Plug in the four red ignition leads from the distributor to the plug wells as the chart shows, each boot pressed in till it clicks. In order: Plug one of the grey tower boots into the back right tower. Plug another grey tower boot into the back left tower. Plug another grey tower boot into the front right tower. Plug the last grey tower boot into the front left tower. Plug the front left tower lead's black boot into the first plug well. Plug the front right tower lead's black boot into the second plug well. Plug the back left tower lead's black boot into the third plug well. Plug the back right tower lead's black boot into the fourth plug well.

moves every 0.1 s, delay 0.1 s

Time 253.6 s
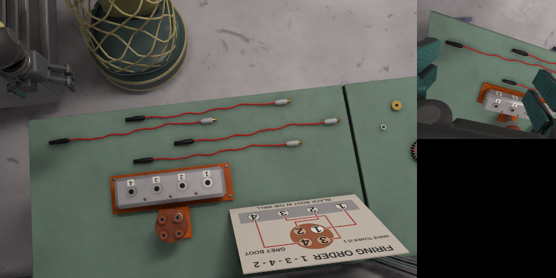C580 R401717319500600500599500513112e361575394

hold
B500500503
B500500510
B500500520
R502500500 B500500530
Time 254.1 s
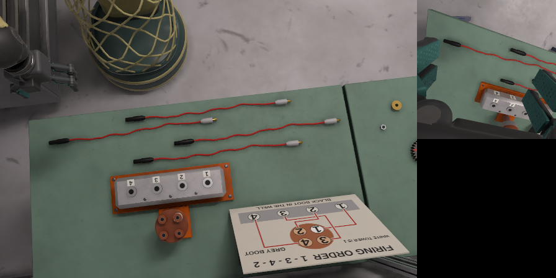C580 R404717319501600500599499515112e362575394

B500500539
B500500547
B500500555
R501500500 B500500563
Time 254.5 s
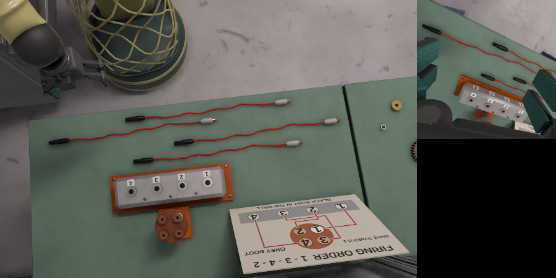C580 R425717321501600500596499528112e372575390

B500500568
R502500501 B500500573
B500500577
B500500579
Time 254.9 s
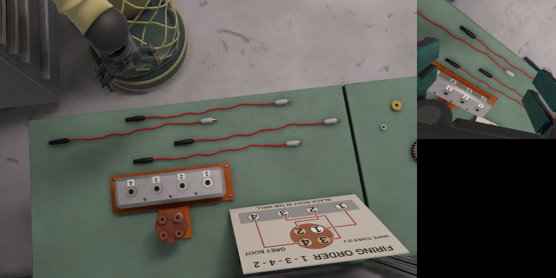C580 R458717329501600500588500547112e391575386

B500500579
B500500579
B500500579
B500500576
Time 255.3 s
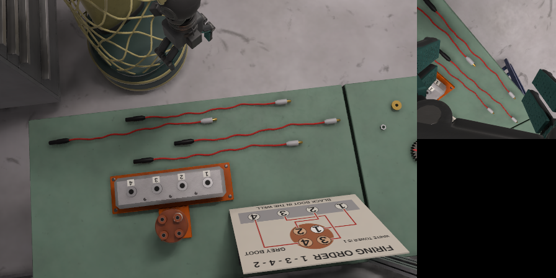C580 R492717348500600500574500567112e414575386

B500500571
B500500566
B500500560
B500500553
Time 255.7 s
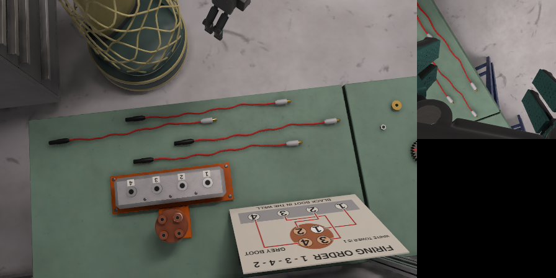C580 R518717370500600500558500581112e433575391

B500500544
R499499499 B500500536
B500500526
R499500499 B500500516
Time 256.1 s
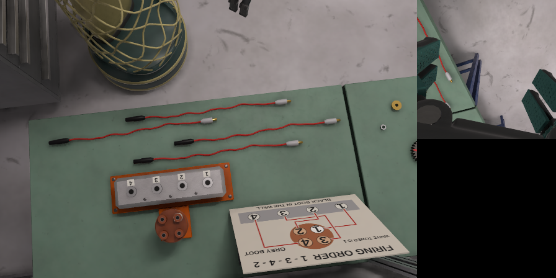C580 R531717386500600500547500588112e445575397

R499500499 B500500506
hold
hold
hold
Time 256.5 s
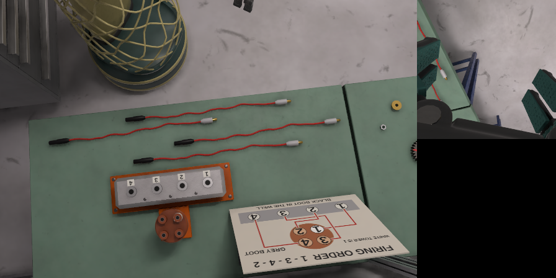C580 R532717388500600500546500589112e447575398

hold
R502503496500499500460
R504506490500498500460
R508512481500497500460
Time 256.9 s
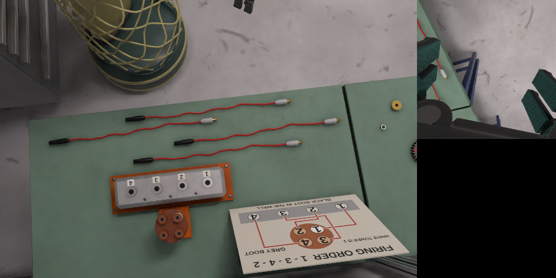C580 R533718386500600500545500589107e448575397

R511519473500495500460
R514525465500493500461
R517528459500492500500
R518529458500492500500
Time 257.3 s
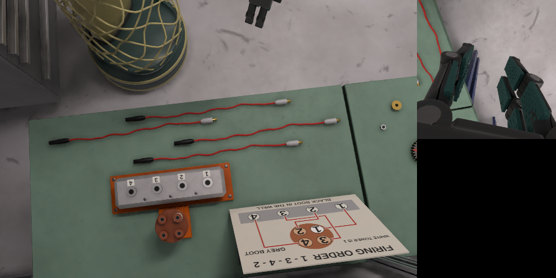C580 R538727373500600501537499593039e454581387

R518529457499492500500
R518529457499492499500
R518529457500492499500
R518529457500492499500
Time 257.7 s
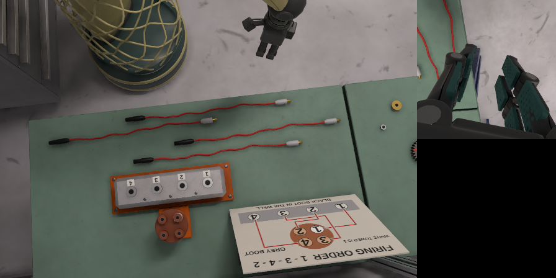C580 R546740354500600501525499597038e463594372

R518529457499492499500
R518529457499492499500
R519528458499492500500
R518529458499492500500
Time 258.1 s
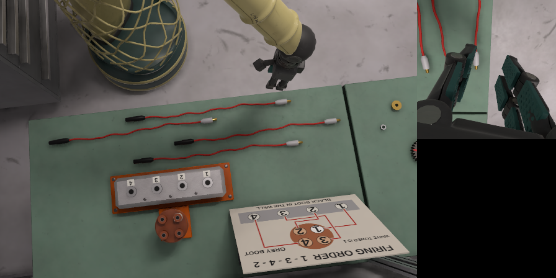C580 R554752335500600501513499599038e470609357

R518530458499492499500
R519529457500492499500
R519528457500492499500
R518529457499492499500
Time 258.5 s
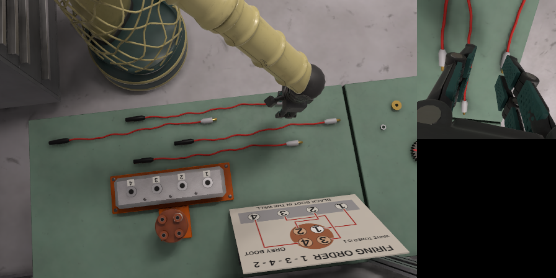C580 R562765316499600501501499600038e476627345

R518528460499492499500
R516525465499493499500
R513521472499495499500
R509514482499497499500e502525490
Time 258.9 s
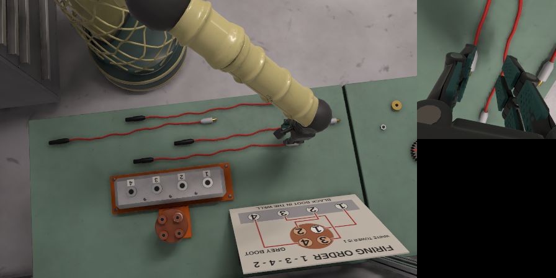C580 R569777299499600501490499600038e480646336

R505507491499498499500e501514494
R502502497
R502500501
hold
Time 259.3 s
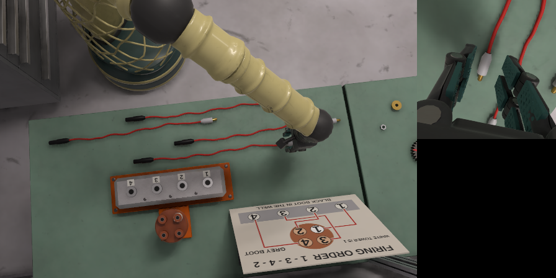C580 R571781295500600500488500599038e481654333

R501499501
hold
hold
hold
R501498502
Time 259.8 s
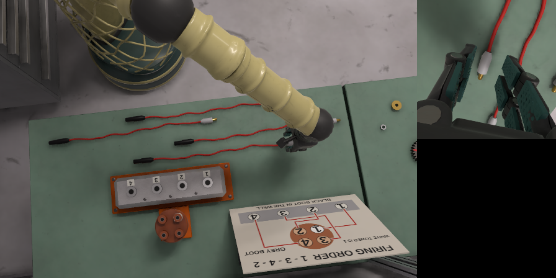C580 R571781295500600500488500599038e481653334

hold
R500499501
hold
R499500499
R499504499500500500490
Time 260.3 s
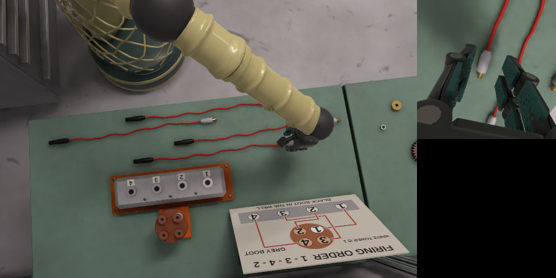C580 R572780296500600500488500599038e481653334

R499512500
R499520501500501500500
R499524501
R499523501
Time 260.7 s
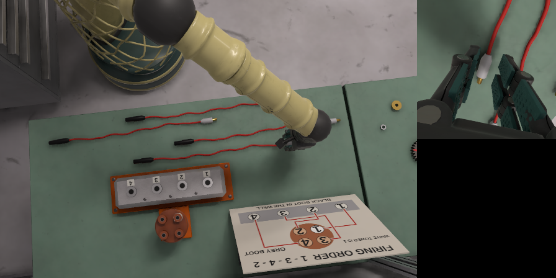C580 R571785295500600500489500599028e482656333

R500517500
R500510500
hold
hold
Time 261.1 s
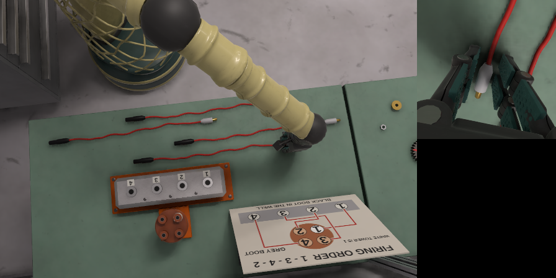C580 R571793295500600500489500599028e484662333

R500499501500500500472
hold
hold
hold
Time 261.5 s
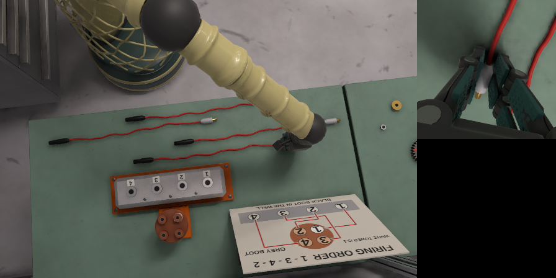C580 R571793295500600500489500599017e484662333

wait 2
R499496500
R497491498499499501500
R490484494497497503500
R483479490494495505500
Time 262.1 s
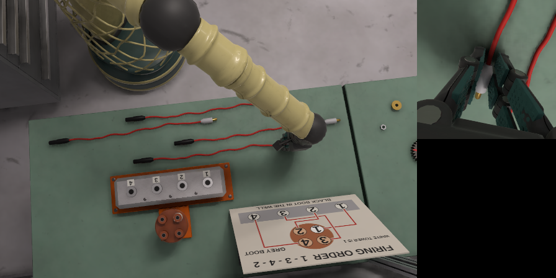C580 R571792295500600499488501599017e483661333

R475477484491492507500
R470477480489490509500
R468477478488489510500
R467476478487489511500
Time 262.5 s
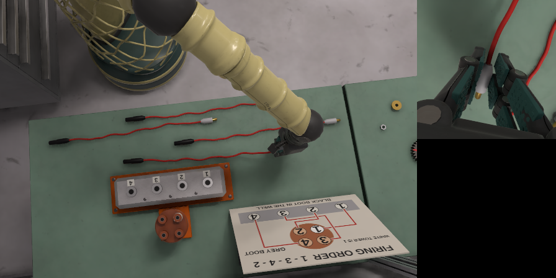C580 R560783288491599487477511597017e482649337

R466476478487489511500
R466476478487488511500e503475519
R466477478487489511500e503478519
R466477478487489511500
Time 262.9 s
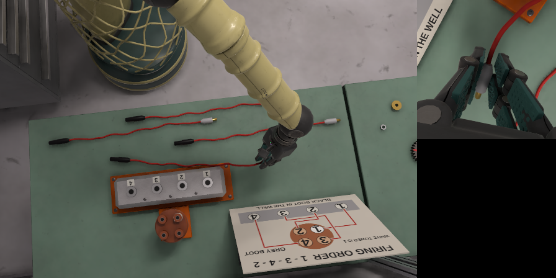C580 R546773278481592466458524588017e482637344

R467479478487489511500
R468479479487489511500
R469480479487488511500
R469481480487488511500
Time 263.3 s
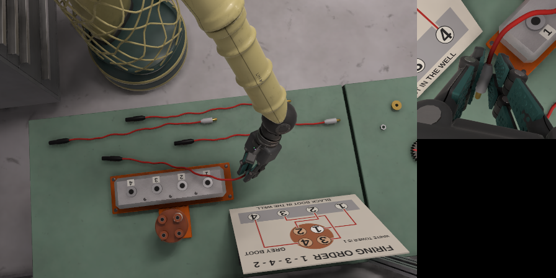C580 R531764268476581446440531574017e485629354

R468482479486489511500e519497533
R468481479486489510500e522502535
R469482480487489510500
R469482480487489511500
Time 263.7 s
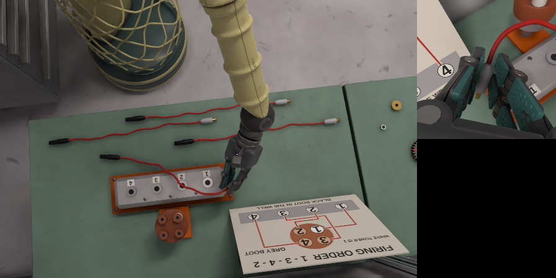C580 R518756258476564427424534555017e492627367

R470482480487489511500
R471482481487489510500e535537543
R472483483488489510500e530539535
R474486484489490509500e516527514
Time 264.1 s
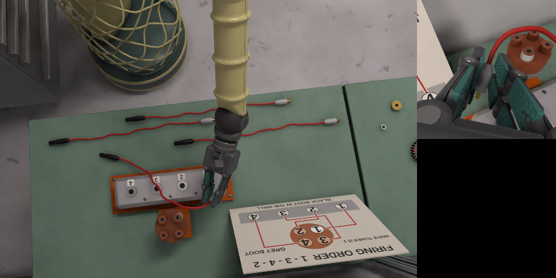C580 R504748249481546413411530536017e505637384

R473490483489491509500e497504485
R471493481488490509500e488496469
R471496480487488509500
R472498481487487510500
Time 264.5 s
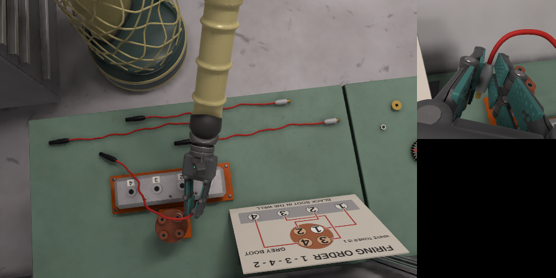C580 R492743241489529405404522518017e506642381

R472498482487488510500
R471499481488488510500
R471500480489490509500e500534475
R478502481491492507500e503536482
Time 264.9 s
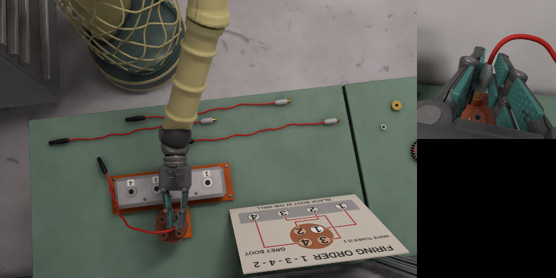C580 R480742233504510401400508497017e503649368

R487503485493494505500e502529486
R494502490496497503500
R496501495498499501500
hold
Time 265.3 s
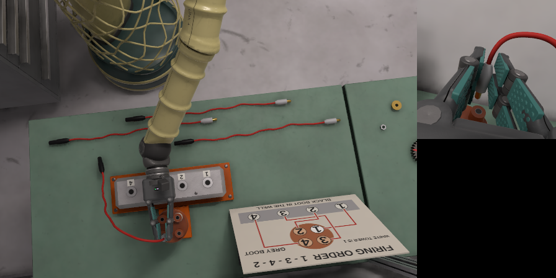C580 R473743226513501401401500487017e504660362

hold
hold
hold
hold
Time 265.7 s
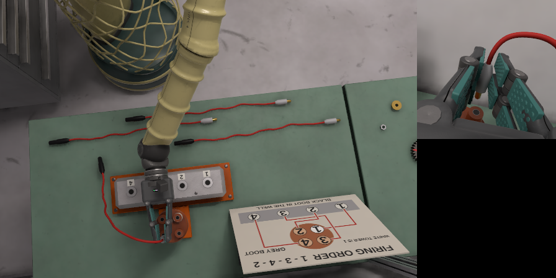C580 R473744225513500401401500487017e503661361

R502500500
hold
R501499501
hold
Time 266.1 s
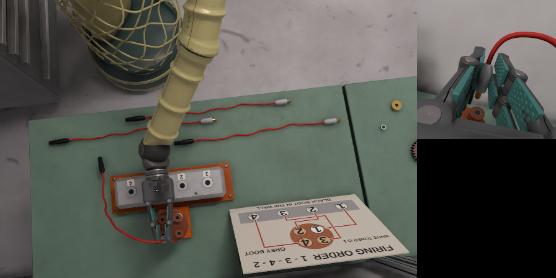C580 R473744225513500401401500487017e504661361

hold
R497504503499500500500
R494509505
R494511504499500500500
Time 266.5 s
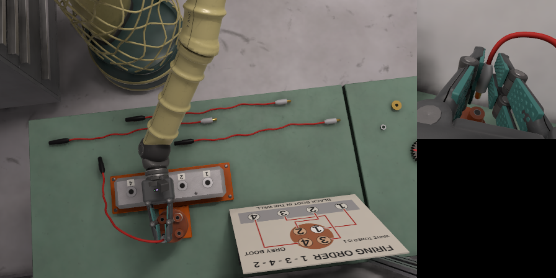C580 R473744226513500401401500487017e504662361

R497510501
R499508501
R500504500
R500504500
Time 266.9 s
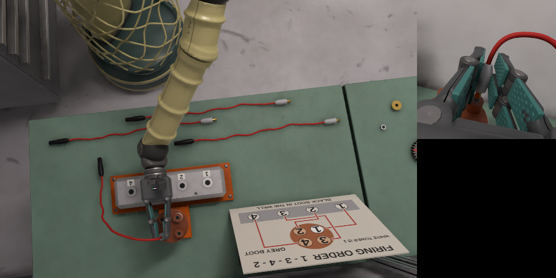C580 R471749226513499401401500487017e504666360

R500506501
R500504501
hold
hold
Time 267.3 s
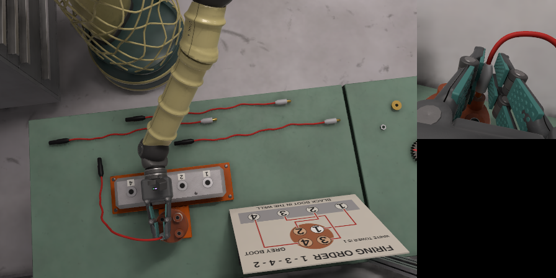C580 R471751226513499401401500487017e504667359

hold
R501500501
R501502501
R501505501
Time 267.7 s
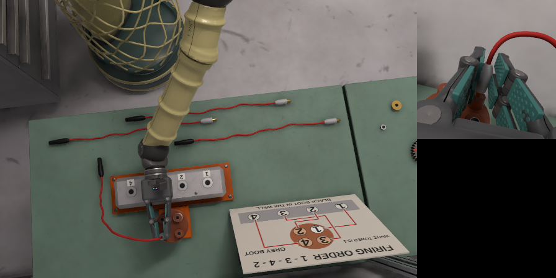C580 R471751226513499401401500487017e504667360

R500509501
R500511501
R501511501
hold
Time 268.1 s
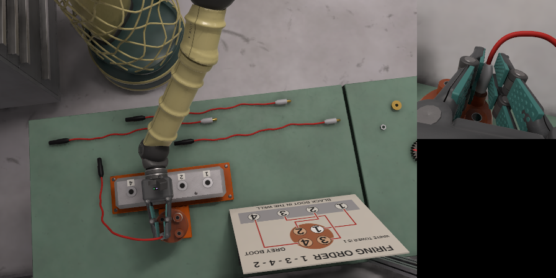C580 R471753226513498401401500487017e504670359

R501505501
R501500501
R501497501
hold
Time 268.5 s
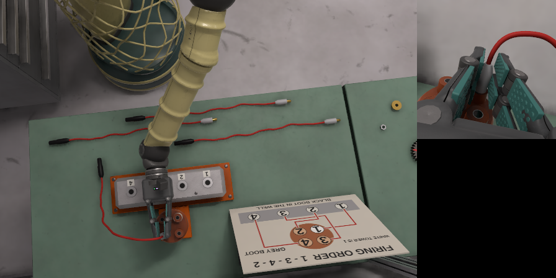C580 R471754226513498401401500487017e504670359

hold
R501497501500500500515
hold
hold
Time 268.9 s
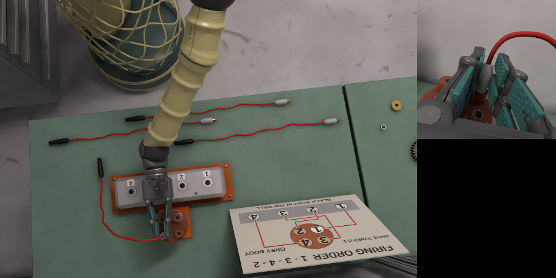C580 R471753226513499401401500487022e504669359

R498499500
R498499501
R499498505
R502497510500500499500
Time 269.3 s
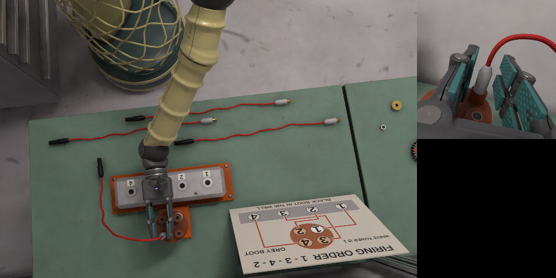C580 R471753226513499401401500487032e504669359

R507495517502502498500
R513494524505504496500
R522494530508507494500
R530495534510509492506
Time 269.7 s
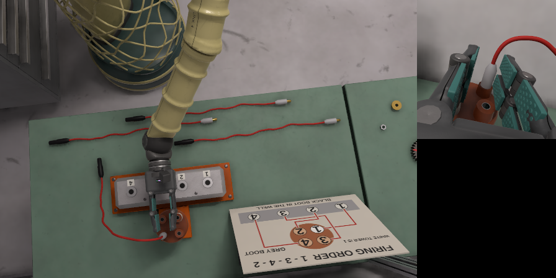C580 R474751233510502401401503490032e506663365

R535496535512511491500
R538496535513512491500
R538497534513511491500e496461530
R539498534513511490500e482450510
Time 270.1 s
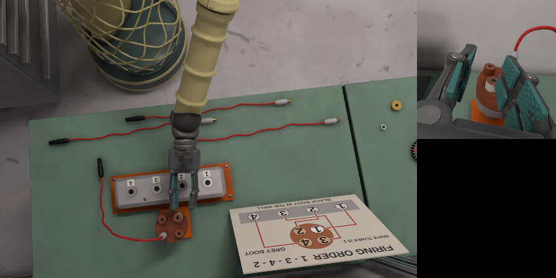C580 R488750248496518402402516507038e508648382

R539497534513511490500e480454506
R540498534514511490500e486465511
R542501533514511490500e487472505
R544505531514511490500e482475490
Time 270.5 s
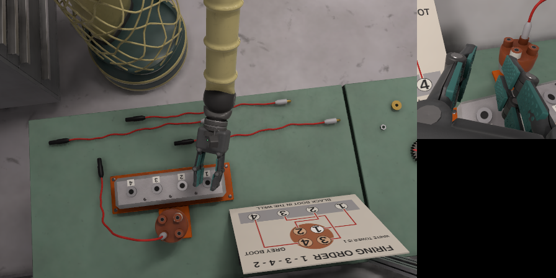C580 R504749263485538409408527527038e502631387

R543509526513511490500e479481475
R543512523513512490500e482489471
R545514523514511490500e487497472
R546514524514511490500
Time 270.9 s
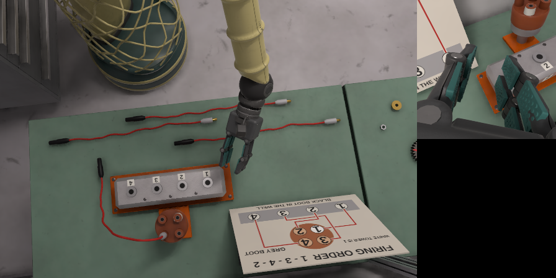C580 R523752276477557421418533548038e495623380

R545513523514511490500
R545514522513511490500
R545515522513511490500
R547516524513511489500
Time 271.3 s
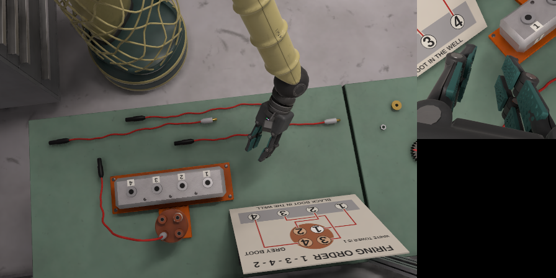C580 R543758286475575438433532566038e492625368

R547515523513511489500e498523473
R547516522514511490500e500529473
R546517520513511490500e503532478
R548519520513511489500
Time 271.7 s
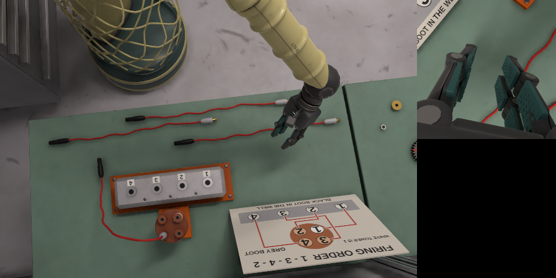C580 R563764297478588459449526582038e492636358

R549519521513511489500
R548518520513511489500
R547518520513511490500
R546518519513511490500
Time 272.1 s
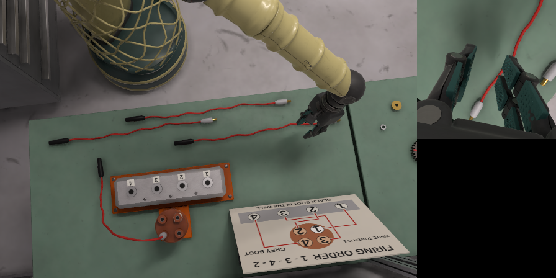C580 R584772306487597480467515593038e496653352

R541518517511510491500
R533515513508508492500
R521510509505505494500
R511506505503502496500
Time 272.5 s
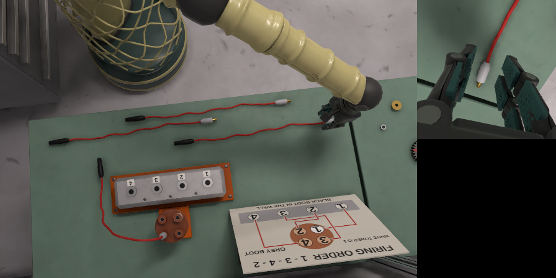C580 R602779314497600497483502598038e500671352

R505503502
hold
R500500500500500500500
hold
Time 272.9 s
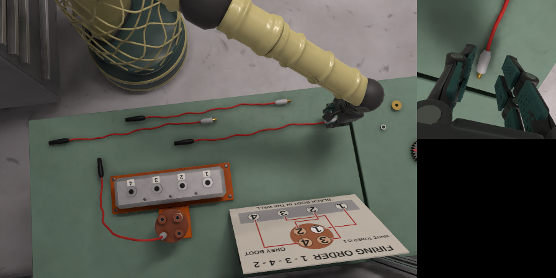C580 R605781315500600500484500599038e501675352

hold
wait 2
R499500500
R498500499
hold
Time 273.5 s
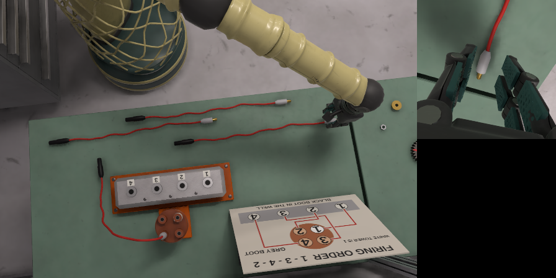C580 R605781315500600500484500599038e501675352

hold
hold
R500508501500501500490
R500516501
R500523500500501500500
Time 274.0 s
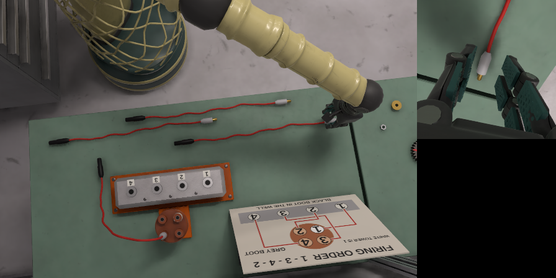C580 R604782315500600500485500599035e501675352

R500524499
R500520500
R500512501
R500506501
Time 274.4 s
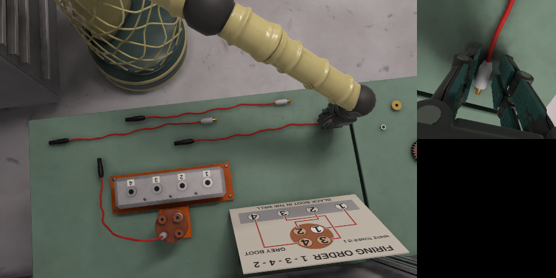C580 R604792315500600500486500599028e502683352

hold
hold
R499499500500500500472
hold
